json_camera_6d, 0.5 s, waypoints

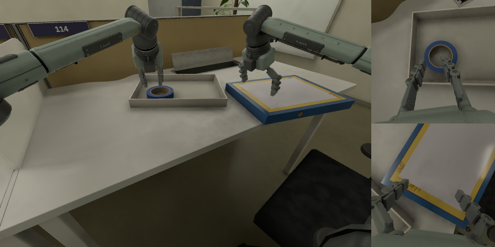R 275 -139 610, 36 53 77, 56 54 -63, 116. L -125 -159 612, -9 32 94, 98 -14 14, 42. Camera 319, 0 -80 -59
{"right": {"position": [0.275, -0.139, 0.610], "rotation": [0.746, -0.658, 0.104, 0.562, 0.537, -0.629], "gripper": 0.116}, "left": {"position": [-0.125, -0.159, 0.612], "rotation": [-0.182, -0.935, 0.304, 0.979, -0.144, 0.144], "gripper": 0.042}}

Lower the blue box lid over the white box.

{"right": {"position": [0.311, -0.166, 0.633], "rotation": [0.561, -0.806, 0.185, 0.796, 0.464, -0.389], "gripper": 0.116}, "left": {"position": [-0.025, -0.125, 0.543], "rotation": [-0.155, -0.955, 0.254, 0.981, -0.179, -0.075], "gripper": 0.086}}
